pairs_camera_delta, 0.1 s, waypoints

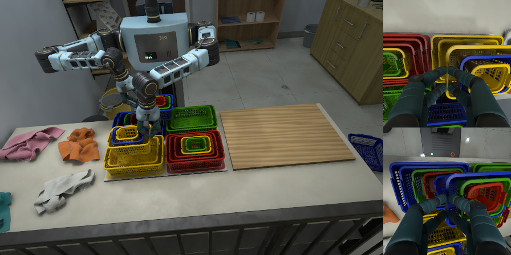R -250 -114 1025, 26 68 68, 96 -24 -13, 0, tips 19 -6 129, 19 7 131, -19 7 131, -19 -6 130. L -165 16 897, -6 72 69, -100 0 -9, 0, tips 19 7 130, 19 -7 130, -19 -7 130, -19 7 130. Base. Camera 806, -5 -72 -70

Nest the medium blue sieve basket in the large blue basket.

R: position x=-68 y=+6 z=+0 rotation rx=+0.4 ry=-0.9 rz=+1.0 thumb thumb_x=+0 thumb_y=+18 thumb_z=-10 index index_x=+0 index_y=-33 index_z=-24 middle middle_x=+0 middle_y=-33 middle_z=-24 ring ring_x=+0 ring_y=+30 ring_z=-20 | L: position x=-14 y=+5 z=+3 rotation rx=-0.4 ry=-0.3 rz=+0.3 thumb thumb_x=+0 thumb_y=-22 thumb_z=-13 index index_x=+0 index_y=+32 index_z=-23 middle middle_x=+0 middle_y=+32 middle_z=-23 ring ring_x=+0 ring_y=-33 ring_z=-25 | base forward=+0 left=+1 turn_left=+0.0
